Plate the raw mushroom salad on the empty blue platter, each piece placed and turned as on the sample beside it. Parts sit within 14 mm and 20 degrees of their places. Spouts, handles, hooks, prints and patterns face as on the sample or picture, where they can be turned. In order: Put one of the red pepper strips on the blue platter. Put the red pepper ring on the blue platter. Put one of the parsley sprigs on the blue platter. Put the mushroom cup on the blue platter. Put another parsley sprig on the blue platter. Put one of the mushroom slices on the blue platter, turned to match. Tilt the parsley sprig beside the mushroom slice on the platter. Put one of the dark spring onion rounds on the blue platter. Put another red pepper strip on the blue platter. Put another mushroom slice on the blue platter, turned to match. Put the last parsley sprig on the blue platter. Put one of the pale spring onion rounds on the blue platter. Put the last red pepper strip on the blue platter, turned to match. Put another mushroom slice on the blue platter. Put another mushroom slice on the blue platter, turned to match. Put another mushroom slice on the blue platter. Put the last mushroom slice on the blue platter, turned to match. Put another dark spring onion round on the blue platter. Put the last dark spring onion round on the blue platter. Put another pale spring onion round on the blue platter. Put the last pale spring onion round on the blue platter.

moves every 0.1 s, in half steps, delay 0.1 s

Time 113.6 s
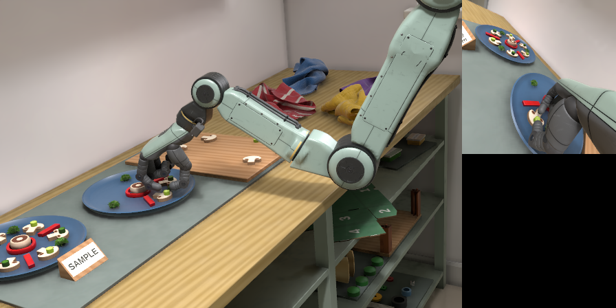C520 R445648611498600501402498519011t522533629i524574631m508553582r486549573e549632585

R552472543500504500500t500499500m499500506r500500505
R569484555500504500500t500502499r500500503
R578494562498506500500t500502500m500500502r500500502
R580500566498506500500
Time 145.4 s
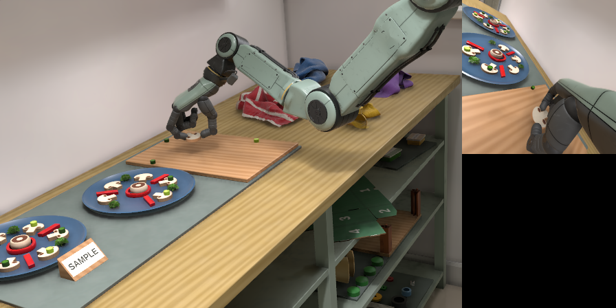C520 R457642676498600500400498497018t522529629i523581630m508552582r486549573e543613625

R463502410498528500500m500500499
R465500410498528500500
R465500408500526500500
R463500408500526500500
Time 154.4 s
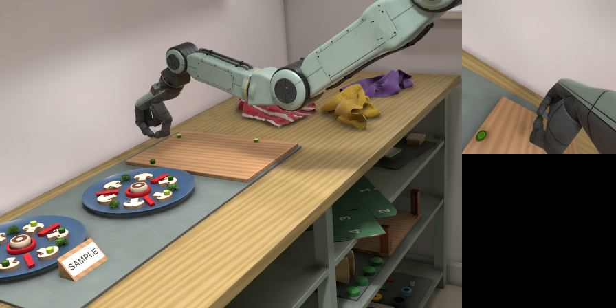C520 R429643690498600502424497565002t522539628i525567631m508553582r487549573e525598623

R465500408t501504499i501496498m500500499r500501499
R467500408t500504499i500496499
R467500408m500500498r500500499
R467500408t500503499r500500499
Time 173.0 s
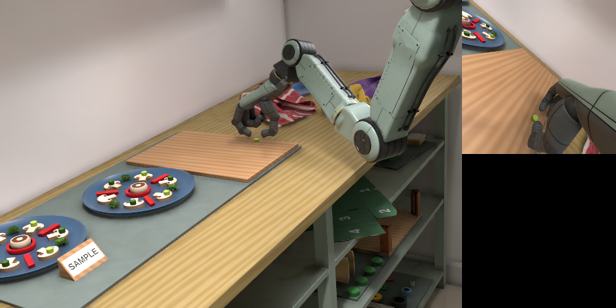C520 R500650691497600501410497543014t522533629i524580631m508552589r487548580e568630614

hold
hold
hold
R497510494t500503500i500496500
R495520491t500505500i500495500
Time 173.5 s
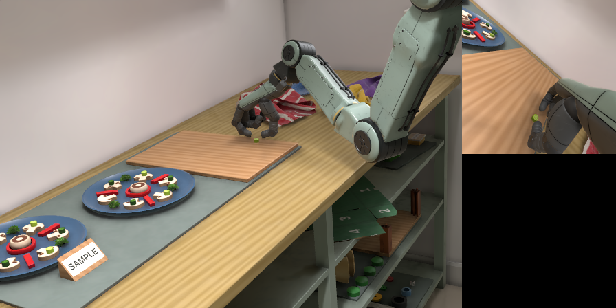C520 R500650691497600501410497543014t522533629i524580631m508552589r487548580e568630613

R497518494i500495500
R500508498i501495500
R500504500i501495500
R500502500t500502500i501495500
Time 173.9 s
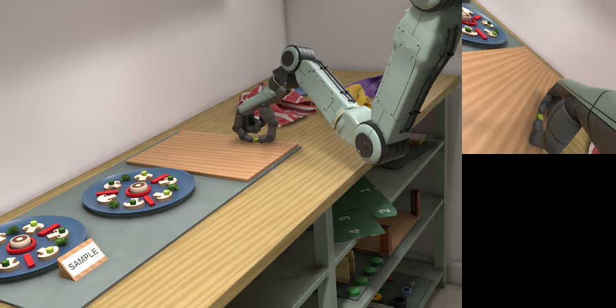C520 R499653690497600501410497543006t522538629i524573631m508552589r487548580e568631612

Rt500502500i500496500
Rt500503500i500497500
Rt500499500i500499500
Rt500501499i500498499m500500498r500500498
Rt500502499m500500496r500500496
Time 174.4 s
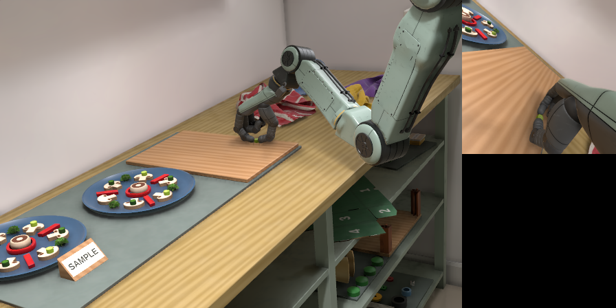C520 R499653690497600501410497543002t522539629i525569631m508552589r487548580e568631612

R500500500t500504499i500497499
R500492500m500500496r500500496
R498482498m500500496r500500497
R491468491i501496499m500500496r500501497
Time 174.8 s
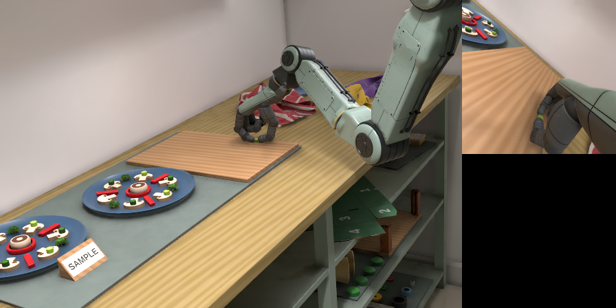C520 R499652690498600501410497543001t522540628i524568631m508553585r487549575e568631612

R480458482m500500497r500501498
R459462466r500501498
R439474450
R426488438
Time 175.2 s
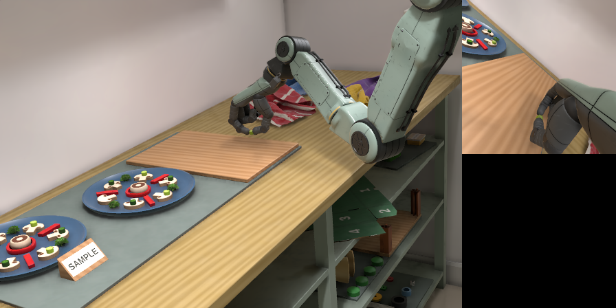C520 R494645686497600502410497544001t522540629i525567631m508553581r487550572e565630612

R420496432
R418500430498500500500
R418500430
R418500430
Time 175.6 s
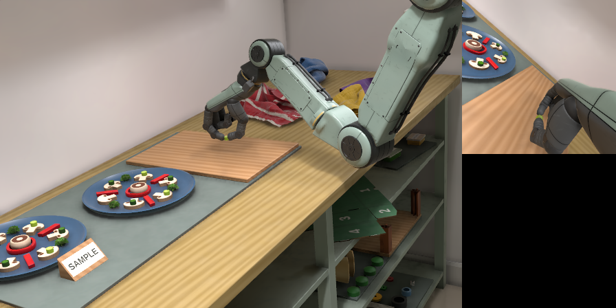C520 R477643671498600501410498544001t522540629i525567631m508553581r487550571e558630607

R418500430
R418500430
R418500432
R418498432
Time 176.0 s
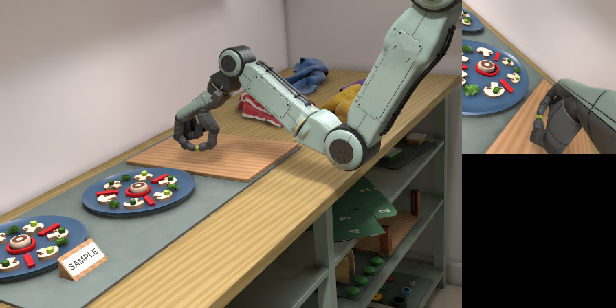C520 R459643656498600501410498544001t522540629i525567631m508553581r487550571e550628602

R418500430
R418500430
R420500430
R418498430
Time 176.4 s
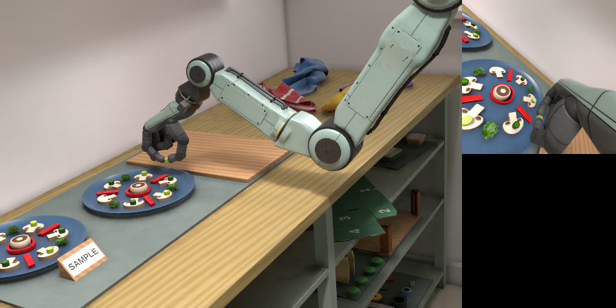C520 R441644640498600501410498544001t522540629i525567631m508553581r487550571e540625597

R418498430
R418500430
R422500432
R428506439
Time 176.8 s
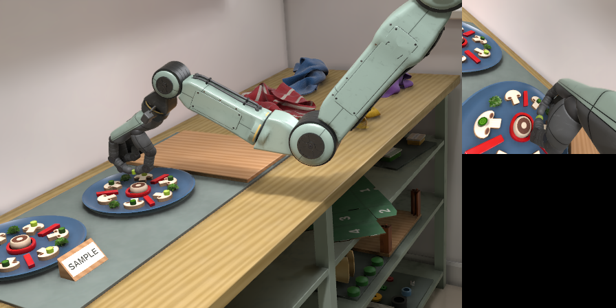C520 R422643625498600501410498544001t522540629i525567631m508553581r487550571e529618591

R437512448
R455524463
R474532477
R489530491
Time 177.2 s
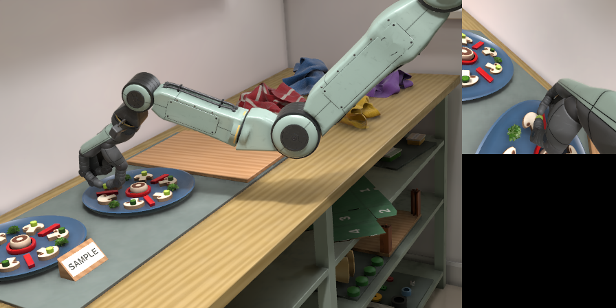C520 R409646613498600501410498544001t522540629i525567631m508553581r487550571e520612586

R496520500
R502510502
hold
hold
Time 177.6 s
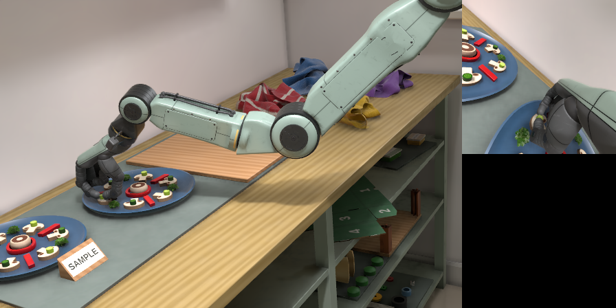C520 R407651612498600501410498544001t522540629i525567631m508553581r487550571e520612586

R500500500
Rt501502499i500498499
R500502500t500501500i500499500
Rt500499500i500501500
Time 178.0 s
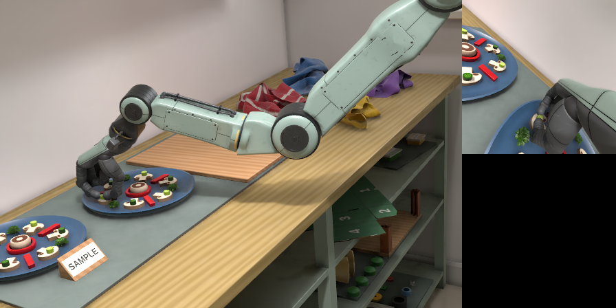C520 R407651612498600501410498544001t522540629i525567631m508553581r487550571e520612586

hold
Rt500499500i500501500
Rt500499500i500501500
R500496500t500497500i500503500
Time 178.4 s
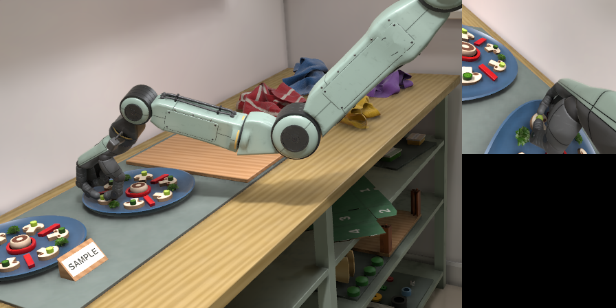C520 R407651612498600501410498544003t522538629i525569631m508553581r487550571e520612586

R500488500t500494499i499508499m500500503r500499503
R502476502500498500500t500491500i498511499m500500506r500499505
R507462513500496500500t500490500i498512499m500500506r500499506
R514450525500492500500t500489502i499511500m500500505r500500505
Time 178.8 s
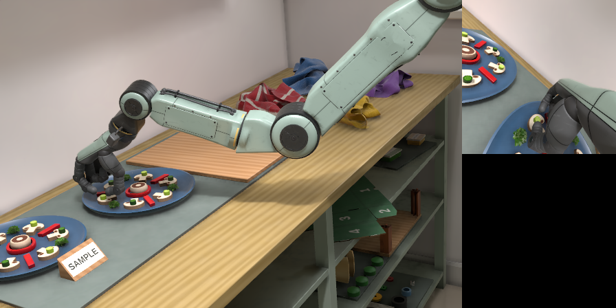C520 R407648612498600501410498543016t522531629i523579630m508552585r487549575e520612586

R524448545500484498500t497490506i498510502r500500503
R532454559500476498500t496490512i498509507m500500502
R539464572500474500500t498490515i498509512r500500501
R541472576500474500500t500492512i498511516
